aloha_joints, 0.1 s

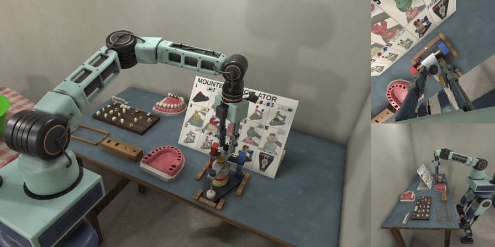R joints -7 73 -85 91 73 85 -58, 457 -336 996, 0 -1 -100, -41 -91 1, 36. Torso joints 416. Base. Camera -273 -560 1586, 73 39 -56, 47 -88 1
[-0.123, 1.266, -1.484, 1.584, 1.269, 1.476, -1.007, 0.26, 0.416, 0.000, 0.000, 0.000]

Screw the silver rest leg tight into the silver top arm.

[-0.123, 1.266, -1.484, 1.585, 1.268, 1.476, -1.008, 0.13, 0.416, 0.000, 0.000, 0.000]
